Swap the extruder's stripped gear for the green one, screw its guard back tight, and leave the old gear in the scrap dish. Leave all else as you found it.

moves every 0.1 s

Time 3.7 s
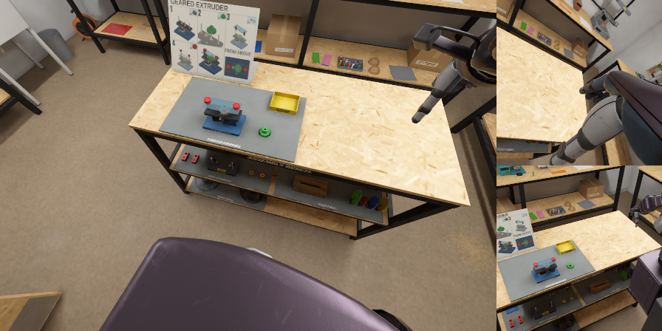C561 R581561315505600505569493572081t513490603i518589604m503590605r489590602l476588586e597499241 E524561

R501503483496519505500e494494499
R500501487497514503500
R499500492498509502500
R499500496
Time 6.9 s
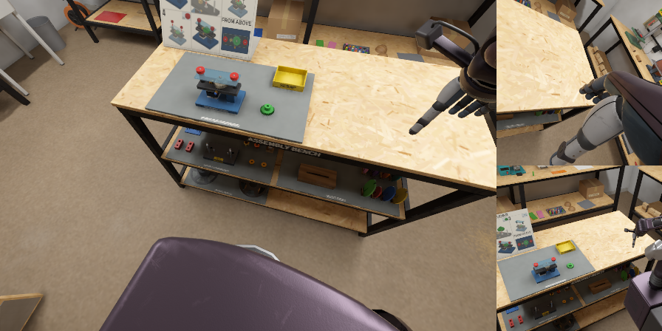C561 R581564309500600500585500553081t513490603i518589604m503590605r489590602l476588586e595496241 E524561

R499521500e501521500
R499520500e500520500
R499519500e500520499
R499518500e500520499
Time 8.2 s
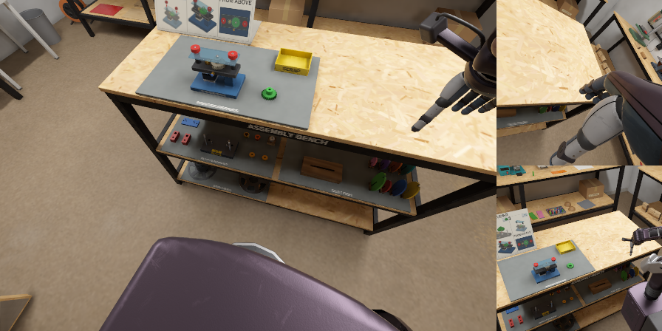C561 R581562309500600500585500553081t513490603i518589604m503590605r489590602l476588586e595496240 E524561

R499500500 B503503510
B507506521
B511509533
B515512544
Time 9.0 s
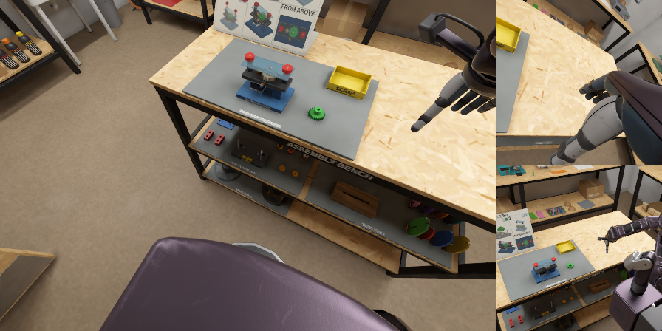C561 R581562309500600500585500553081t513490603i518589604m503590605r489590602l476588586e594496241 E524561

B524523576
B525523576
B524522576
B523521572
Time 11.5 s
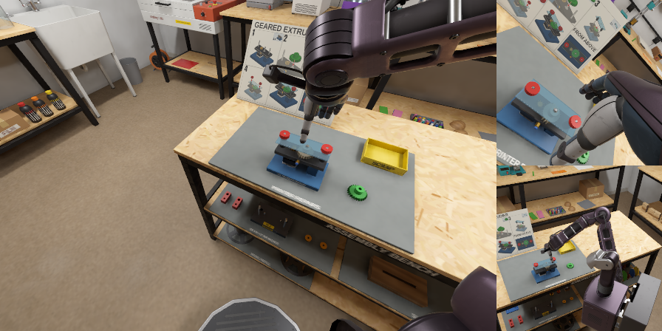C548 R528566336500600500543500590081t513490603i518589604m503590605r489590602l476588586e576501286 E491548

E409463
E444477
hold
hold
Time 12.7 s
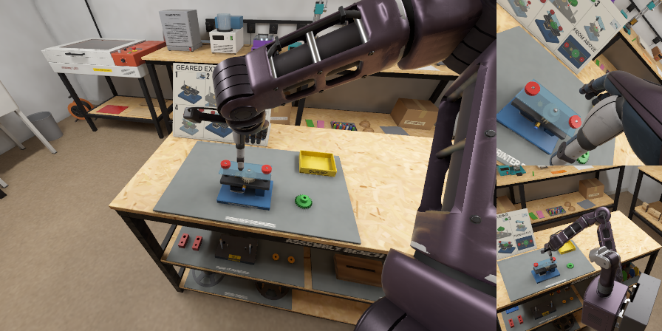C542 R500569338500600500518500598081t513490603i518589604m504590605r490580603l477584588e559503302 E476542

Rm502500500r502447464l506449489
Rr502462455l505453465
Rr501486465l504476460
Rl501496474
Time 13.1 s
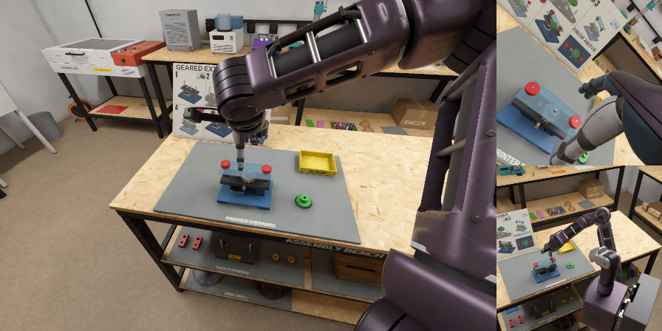C542 R500569338500600500518500598081t513490603i520589604m505590605r491533558l482532555e559503302 E476542

Rl500500493
R498500500t500505501i500493501m500494500r500500498l500500498
R493502506500502500500t500512501i500485501m500488500
R487505513500505500500t500512501m500488500
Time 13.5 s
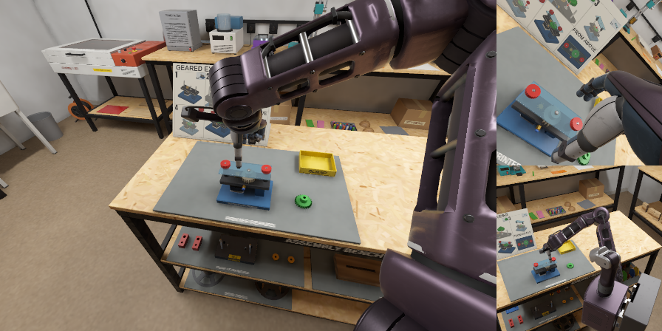C542 R498569340500600500520500598070t513497605i520578606m505582605r491533556l482533551e557503303 E476542

R481509519500507500500t500513500i500489500m500488500
R477511524501509500500t500506500i500495500m500493500
R475513527501510500500t500505500i500496500m500495500
R476515526501512500500i500499500m500499500e461511513
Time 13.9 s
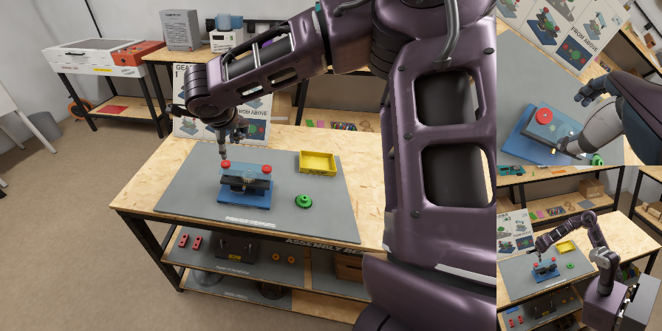C542 R488575351500600500534500594053t513506605i520571605m505572605r491533555l482533551e543506309 E476542

R485519516501515500500t500515499i500494500m500494499r500501499l501500498e466511510
R494521505501515500500t500503500i500499500m500497500r500501500l501500499e476510507
R499514500501510500500t501516498i500491499m500491499r500501499
Rt500495500i500502500m500501500r500500501
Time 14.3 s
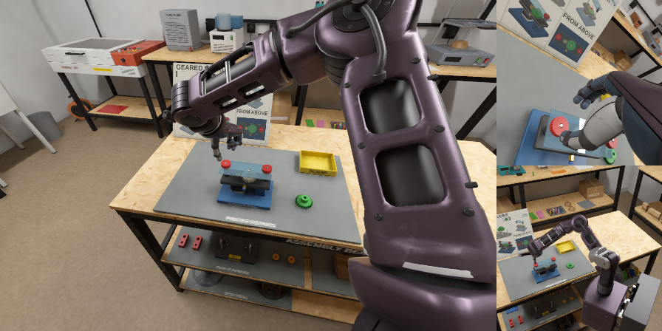C542 R486582354500600500550500587036t513517604i520565605m505566605r491534555l482533550e533510312 E476542

hold
hold
R499499499
hold
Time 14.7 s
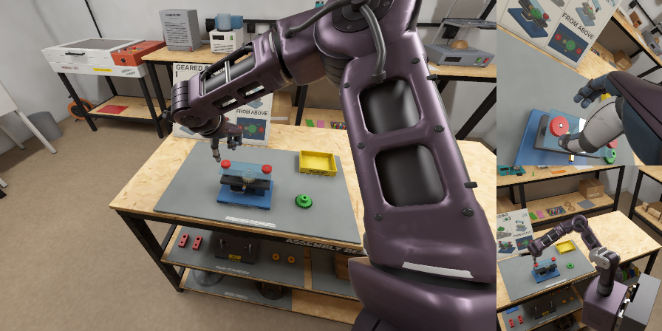C542 R486582354500600500550499587047t513510604i520569605m505570605r492534556l482533550e532510312 E476542

R499505498500506500500t500505500i500495500m500495500e492500500
R498515497500517500500e477502499
R498521498500521500500e473507501
R498520498500517500500t500503500m500499500
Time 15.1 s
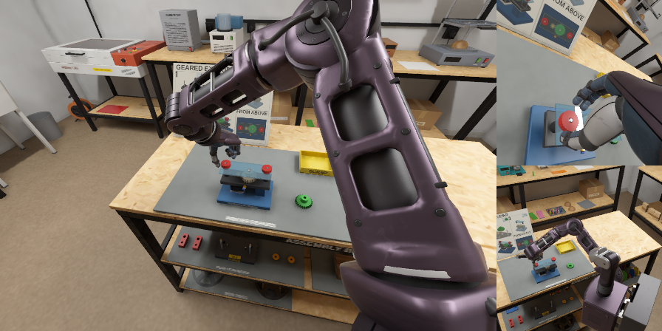C542 R485588354500600500568500573038t513514604i520565605m505565605r492534556l482533550e525511312 E476542

R500513499500511500500t500510498i500495499m500496499r500500498l500500499
R501506499500505500500t500509500i500489500m500490500r501500500l500500501
Rt500506500i500496500m500496500r500500499l500501500
Rt501513497i499493499m500494499r500500498l500501499
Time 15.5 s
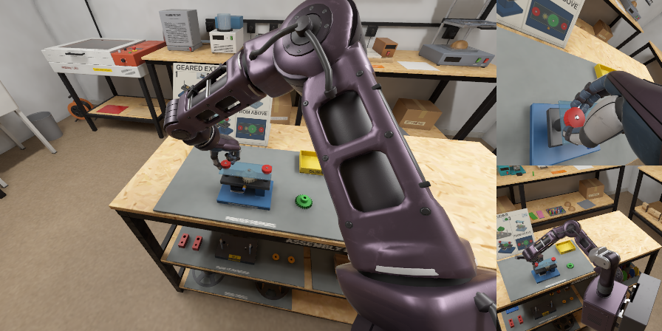C542 R485591354500600500573500568025t513521604i520558605m505559605r492534555l482533550e522514313 E476542

Rt502523492i499491497m500492497
Rt502523492m499492497r500500497l501500498
Rt502525491i499487496m499488496l501500498
Rr500500498
Ri498487496m500488496r500500498l500500498
Rt503525490r500500498l500500498
Rt503526490r500500498
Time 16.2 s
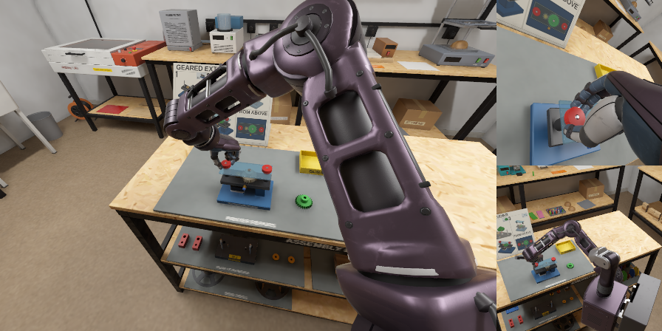C542 R485591353500600500573500568021t513523604i519556605m505556604r492534550l482533546e522514313 E476542

R500499499500487500500
R500499499500465500500r500501498l500500498
R501500499500450500500e546499505
R500500499500445500500e564520513
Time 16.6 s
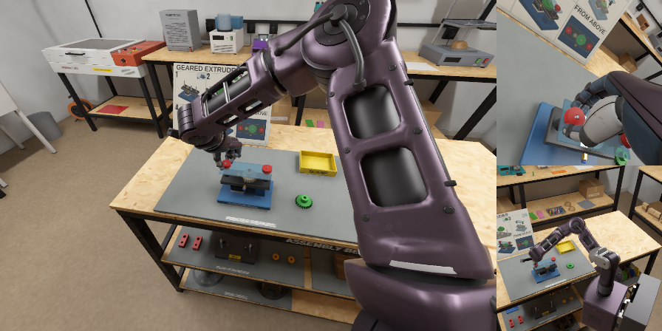C542 R486591354501600500536500593020t515523604i519556605m505556604r492534548l482534544e533513314 E476542

R499500499500444501500e573541516
R500499500500443501500t500526490r499501499l500501499e567542508
R500499500501445501500
R499499499501450501500
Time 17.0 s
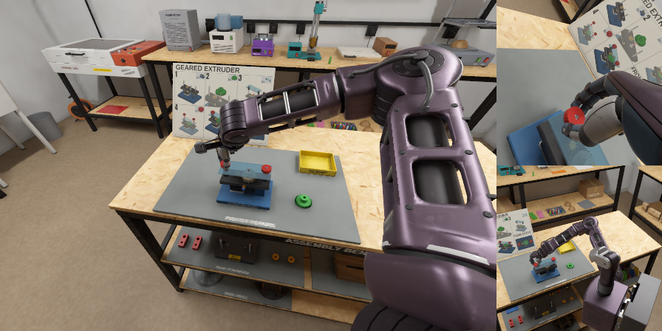C542 R485591353500600500456500590020t515523604i519556605m505556604r491535547l482534543e559527317 E476542

R499499500500454501500
R499500500500456501500e514509498
R499499500500458501500t499526490r500501500l500501500
R499499500500460500500
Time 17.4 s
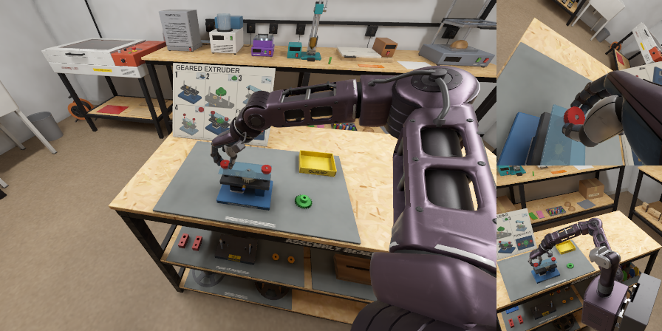C542 R485591353501600500410501544020t515523604i519556605m505556604r491535547l482535543e565533317 E476542

R499500500500457501500
R499500500500454501500
R499499500500450501500e475519512
R498499500500447501500
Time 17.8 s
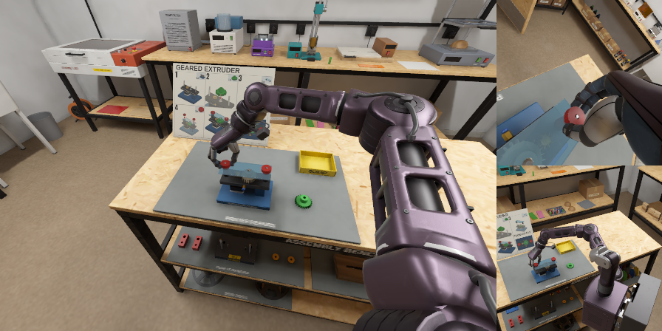C542 R485591353501600500403501476020t514523604i519556605m505556604r491536547l481535543e559543322 E476542

R498499500500463501500
R498499499500485501500
Rt498525490i499487496
hold
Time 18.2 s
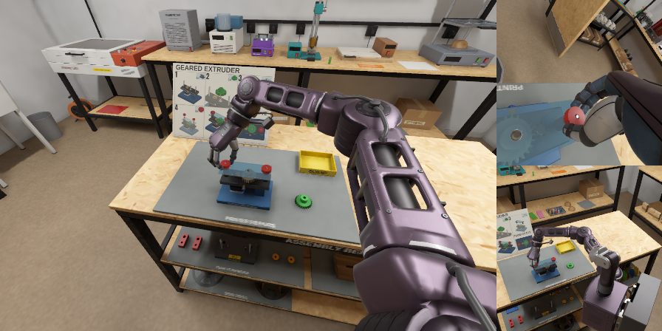C542 R485591353499600500416500446020t514523604i519556605m505556604r491536547l481535543e552546324 E476542

Rt498522492i499489497m500491497
Rt500509498i499496499m500496499
R498499499500499500500t501499500i499501500m500501500
Rt501497500i499503500m500502500
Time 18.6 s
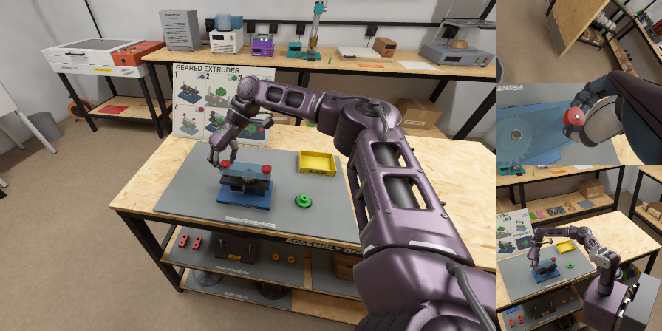C542 R485591353500600500416500445022t513522604i520557605m505557605r491536547l481535543e552546324 E476542

Rt501496500i500505500m500504500
Rt500497500i500504500m500504500
Ri500501500m500502500
Rt499498500r500500501l500500501
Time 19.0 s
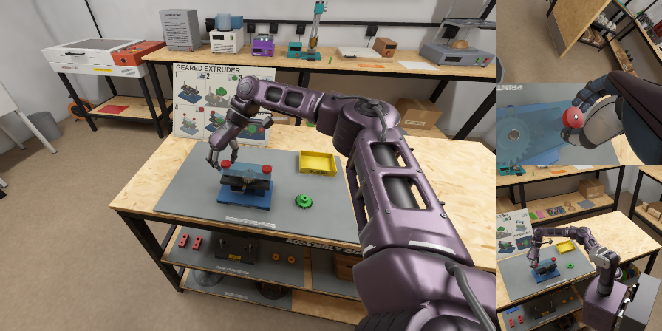C542 R485591353499600500416500445030t514518604i519561605m505561605r491536547l481535543e552546324 E476542

Ri501500500r500500503l501498504
Ri500501500m500501500r500499503l500499503
Rt499499500r500498505l501498504
R501499498i500501500r500499503l500500503
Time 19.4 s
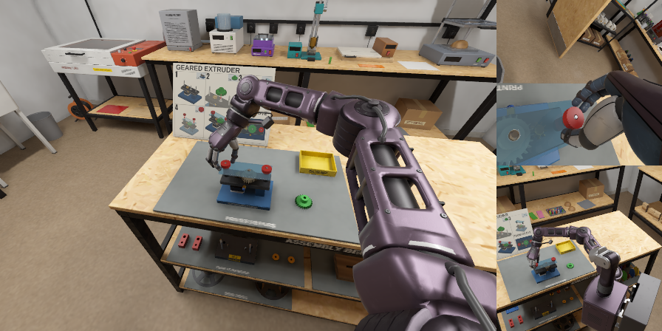C542 R485591353499600500416499445032t513517604i520562605m505562605r491535552l482533547e552546324 E476542

Rr500500503
R500499499r500500502l500500501
Rl500500501
R499500499500509500500r500499502l501499502
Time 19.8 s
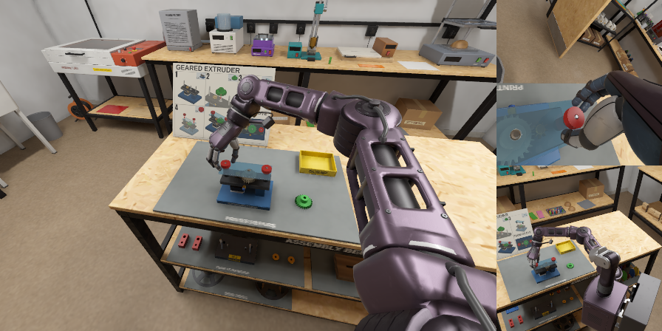C542 R485591353499600500415500447033t513517604i520562605m505562605r492534554l482534549e552546324 E476542

R499500499500531499500l501500501e526492492
R500499498500547499500
R500498497500550501500e531480486
R499498498500548501500l500499500
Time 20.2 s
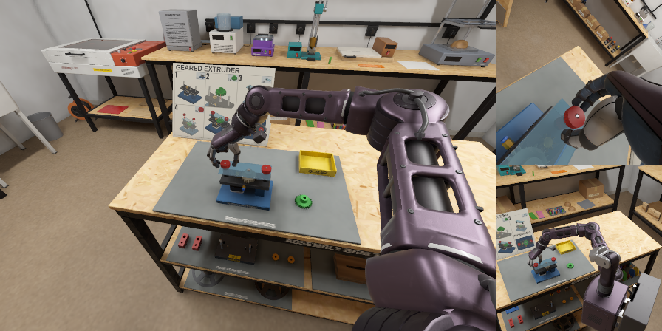C542 R485591353500600500401500510033t513516604i520562605m505562605r492534555l482533550e563540320 E476542

R499499499500544501500
R499499499500541500500
R499499498500539500500e499488497
R499499498500543500500e497506503
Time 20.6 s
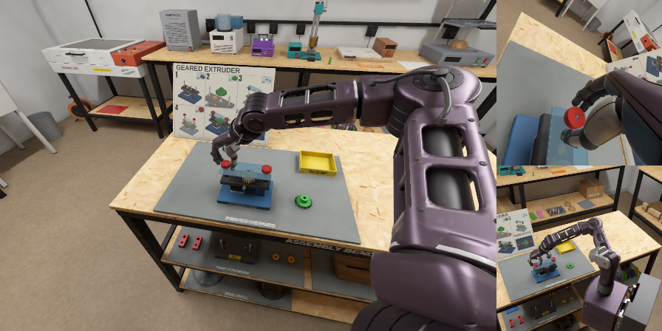C542 R486591353500600499425501566033t513516604i520562605m505562605r492534555l482532550e565531317 E476542

R499500500501548500500
R499499500501552500500
R498499499500554500500e462482506
R498500499500555499500e446467500
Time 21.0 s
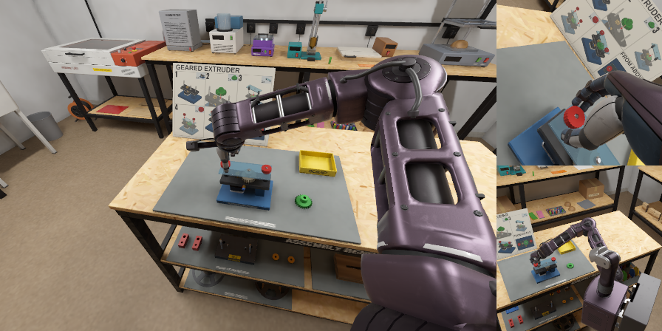C542 R485591353499600499493501600033t513516604i520562605m505562605r492534555l482532550e555529319 E476542

R499500499500556499500e434457491
R500498499501557499500e430462484
R501497499501557498500t500502500i500498500m500499500e431474482
R500497499500541499500t500505500i500496500m500496500e452488487
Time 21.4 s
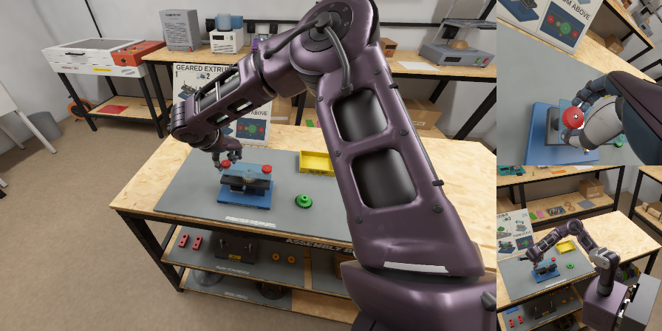C542 R486591353500600500568500574032t513517604i520561605m505562605r492534555l482532550e527514314 E476542

R498498499500517500500i500496500
Rt500504500i500496500m500496500
Rt500501500i500498500
Rt500508498i500498499m500498499
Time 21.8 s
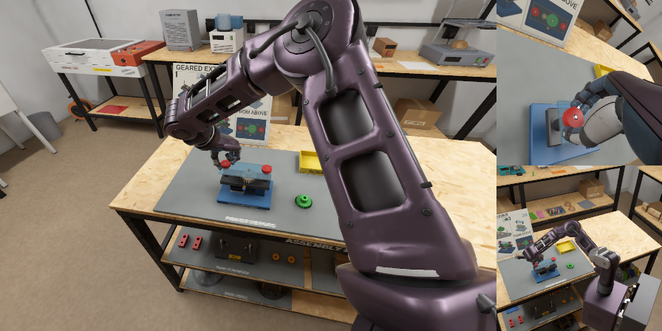C542 R486591353500600500573500568025t513520605i520557605m505557605r492534555l482532550e522513312 E476542

Rt501518495i499493498m500494498r500500498l500501498
R500500499500499500500t502527490i498488496m500489495l501500498
R500499499500483500500r500500497
R500499499500461500500t503526490i498486496m500489496l501500498
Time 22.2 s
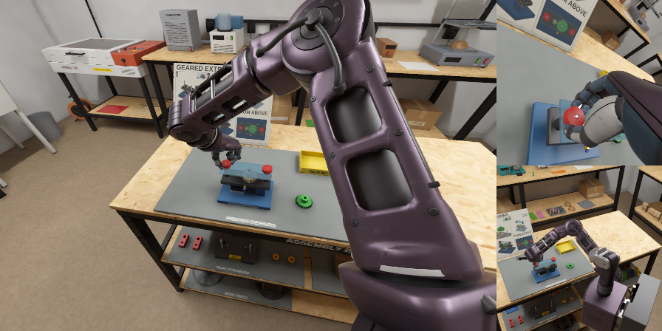C542 R486591353500600500560500580021t513523604i519557605m505556604r492534553l483533548e524513313 E476542

R501499499500448500500r500500498e551504507
R500500499500443500500r500500498l500500498e568525515
R499500499500444501500r500500498l500500498e572542515
R499499499500444501500e565541507
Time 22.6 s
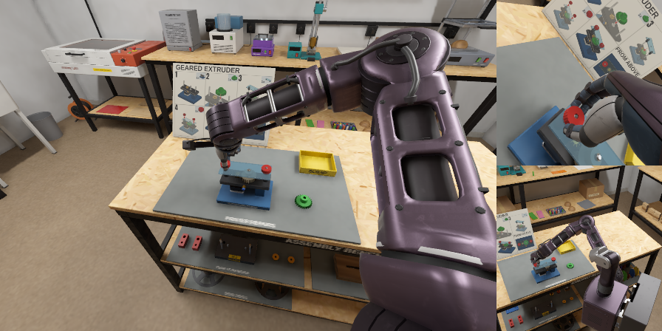C542 R485591353500600499480501598020t514523604i519557605m505556604r492533551l482533545e549521317 E476542

R499499499500447500500r500500498l500501498e549533500
R499499499500450500500
R499499499500453501500
R499499499500457501500t502525491r500501499l500501499
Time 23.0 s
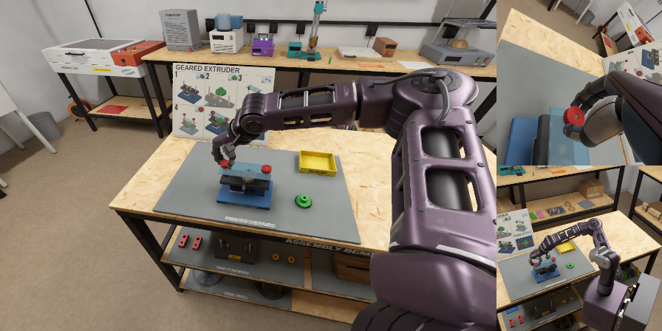C542 R485591353500600499420501559021t513523604i519557605m505556604r492533549l482534544e565532317 E476542

R499499499500460501500e506515502
R499499499501458500500
R499499498501455500500t501523491i499487496r500501499l500501499
R500500498500452500500t501522492i499488497m500491497
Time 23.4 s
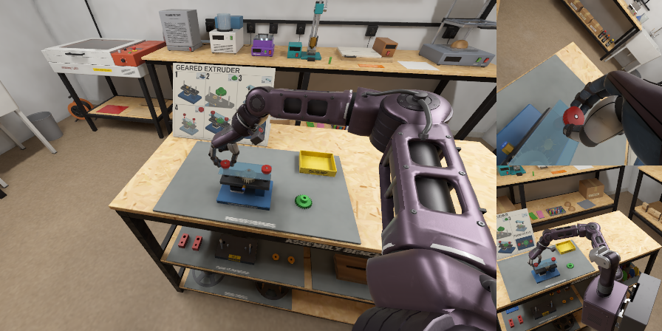C542 R485591353500600500400500499021t513523604i520557605m505556604r492535548l482535543e564540319 E476542

R500500498500448500500t501521493i499489497e470516513
R499499498500450500500t501514496i499492498m500494498
R499499498500469501500t500504499i499498499m500498499
R499500498500494500500t500499500i500501500m500501500
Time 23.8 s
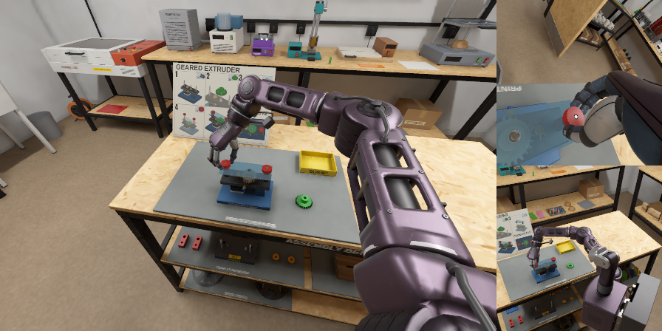C542 R485591353499600499416499447022t513522604i520557605m505556605r492535548l482535543e553546323 E476542

R500500498501524499500t500497500i500504500m500503500
R500499498501546499500t500497500i500505500m500504500e536486488
R501499498500551500500
R500499499500550500500t500497500i500501500r500499501l500499501
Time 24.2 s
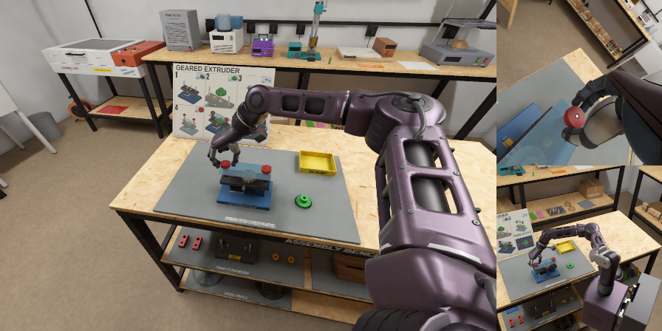C542 R486591353501600499400501507030t513519604i520562605m505560605r492535548l482535543e563542320 E476542

R498499499501546500500e513473488
R498499498501542501500r500499502
R499499497500540501500m500501500r500500505l501499504e499485496
R500499498500543500500r500500504e497502502
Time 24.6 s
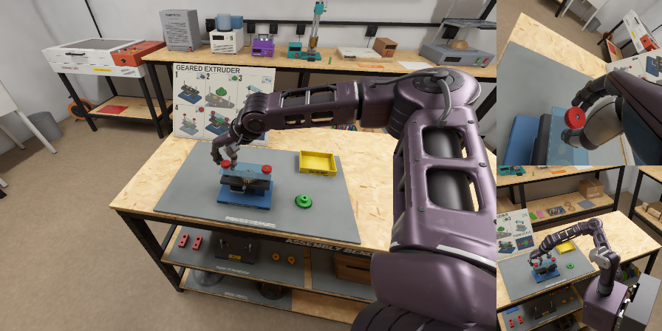C542 R486591353500600499425501566032t512517604i520561605m505561605r492534551l482534545e566532317 E476542

R500499500500547500500l500499502
R499500500500551500500i500501500r500500502l500500501
R497499499501554500500l500500501e460483507
R497500499501556499500r500500502l500500502e446468501
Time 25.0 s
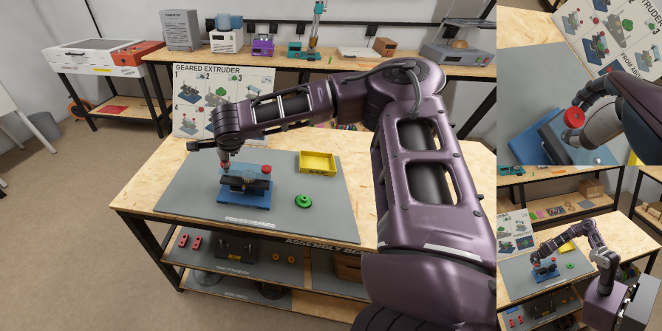C542 R485591353499600500492500600032t512517604i520562605m505561605r492534554l482533547e555530319 E476542

R499500499500557499500e434456491
R500498499500557499500r500500502e430459483
R501497499500556499500t500502500i500498500m500499500l500500502e433473482
R500498499500540499500t500505500i500496500m500496500e454488487
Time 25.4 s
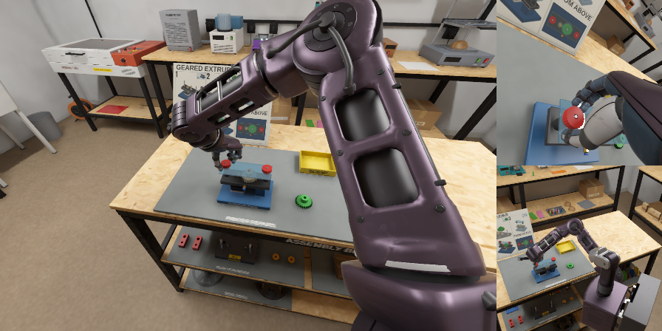C542 R486591353500600500567500574031t513517604i520561605m505561605r492534556l482533549e528514314 E476542

R499498499500518499500i500496500
R500499499500505499500t500504500i500496500m500496500
Rt500501500i499500500m500501500
Rt501509498i499497499m500498499r500500499l501500499
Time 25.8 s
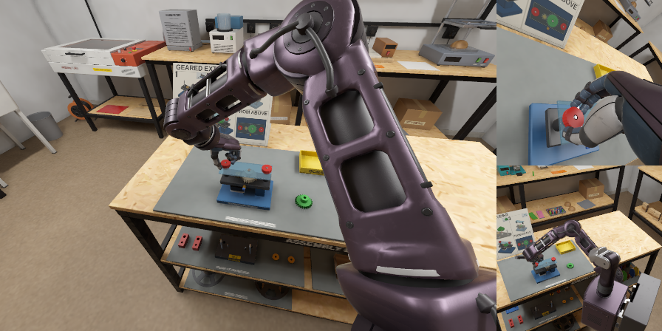C542 R486591353500600500573500568025t513520605i520558605m505558605r492534556l482533550e522513313 E476542

Rt502519494i499492498m500493497r500500497l501500498
R500499499500499500500t503527490i499488497m500488496
R500499499500483500500m500490496l500500498
R500499500500461500500t503526490i498487496m500489496r500500498l500500498
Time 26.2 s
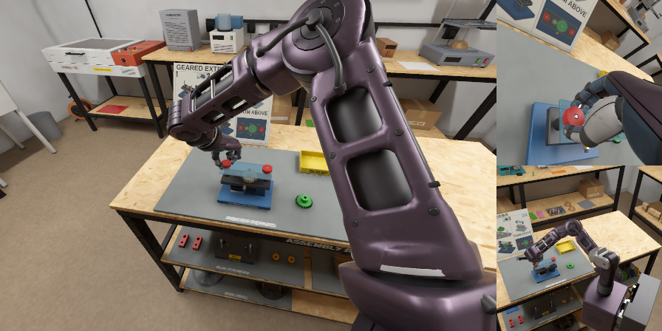C542 R486591353501600500560500580021t513523604i520556605m505556604r492534553l482533548e525513313 E476542

R500500499500448501500r500500498e551503507
R499500498500443501500r500500498l500500498e569525515
R499500499500443501500t502526490m499489496r500500498e574542515
R500499499500445500500e561538506
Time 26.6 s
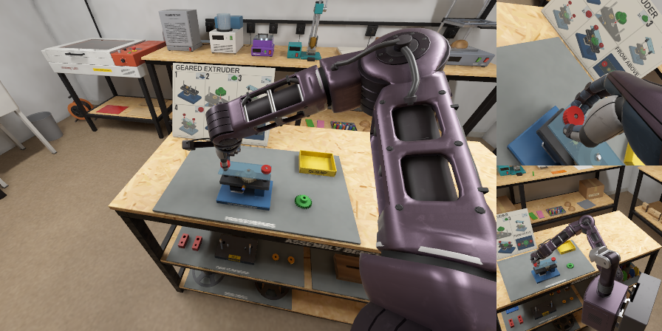C542 R485591353500600500480500598021t513523604i519557605m505556604r492534551l482533546e550521317 E476542

R499499499500447500500i499486496r500500498l500501498
R499500499500452501500
R499499499500455501500
R499499498500457501500t501524491i499487496m500490496r499501498l500501498e514511498
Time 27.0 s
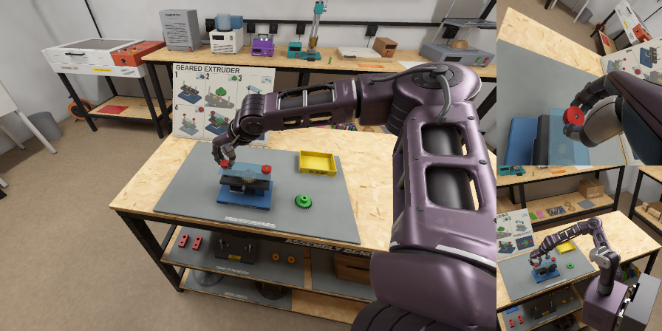C542 R485591353500600500421500561020t513523604i520557605m504556604r492534549l482534544e564530316 E476542

R499499499500459501500
R499499499500458500500t502522492i499488496
R499500499500456500500t502521493m501491497r500501499
R499500498501453500500i498489497
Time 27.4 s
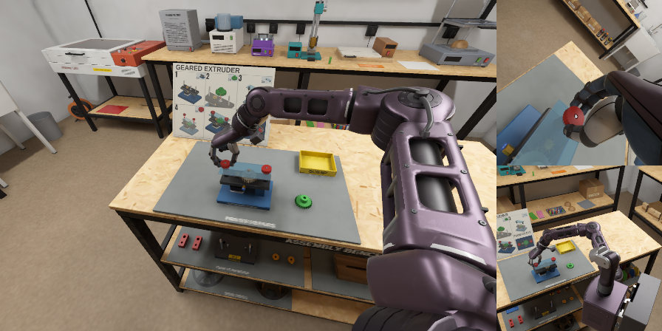C542 R485591353500600500400500502021t513523604i521556605m505556604r492535547l482535543e564539319 E476542

R499499498501448500500r500501500e473518512
R499499498500449500500t501516495i498492498m500493498r500501500
R499499498500468500500t500505499i500497499m500498499r499500500
R500500498500491500500t500499500i501501500m500501500r500499500
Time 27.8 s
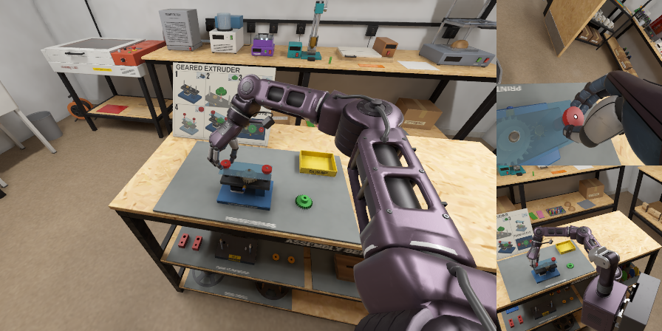C542 R485590353499600499415499447022t513521604i520557605m506556605r491535547l482535543e553545323 E476542

R500500498501521499500t500497500i501503500m500503500e519494494
R500500498501544499500t500497500i500505500m500504500
R501499498500552500500i500504500e534481486
R500499499500550501500i500501500
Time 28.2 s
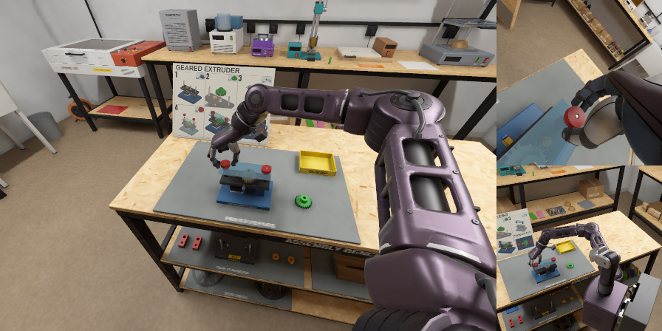C542 R486591353501600499400501505030t512519604i521561605m506560605r492534547l482535543e563541320 E476542

R499499499501546501500t500498500r500500501l500500501
R499498498501542501500l500499502
R499498497500539500500i499500500m500501500r500499505l500498504e498482495
R499499498500542500500i499501500r500499504l500499503e495501502
